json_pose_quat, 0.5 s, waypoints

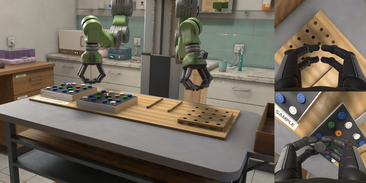R 587 -49 105, 1 0 -100, -73 68 -1, 4, tips 19 -10 129, 18 10 130, -18 6 128, -18 -10 130. L 531 420 128, 27 27 -93, 72 -70 0, 2, tips 18 9 130, 18 -9 130, -18 -10 131, -18 9 131. Base. Camera 1613 719 390, -86 -45 -24, -47 88 3
{"right": {"position": [0.587, -0.049, 0.105], "rotation": [0.002, -0.401, 0.916, -0.003], "gripper": 0.004, "thumb": [0.019, -0.010, 0.129], "index": [0.018, 0.010, 0.130], "middle": [-0.018, 0.006, 0.128], "ring": [-0.018, -0.010, 0.130]}, "left": {"position": [0.531, 0.420, 0.128], "rotation": [0.074, -0.904, -0.382, -0.178], "gripper": 0.002, "thumb": [0.018, 0.009, 0.130], "index": [0.018, -0.009, 0.130], "middle": [-0.018, -0.010, 0.131], "ring": [-0.018, 0.009, 0.131]}, "base": [0.000, 0.000, 0.000]}

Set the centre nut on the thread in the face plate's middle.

{"right": {"position": [0.560, 0.014, 0.093], "rotation": [-0.001, -0.538, 0.843, 0.000], "gripper": 0.000, "thumb": [0.018, -0.007, 0.126], "index": [0.018, 0.000, 0.124], "middle": [-0.018, 0.000, 0.124], "ring": [-0.018, 0.001, 0.123]}, "left": {"position": [0.530, 0.420, 0.128], "rotation": [0.074, -0.904, -0.382, -0.179]}}
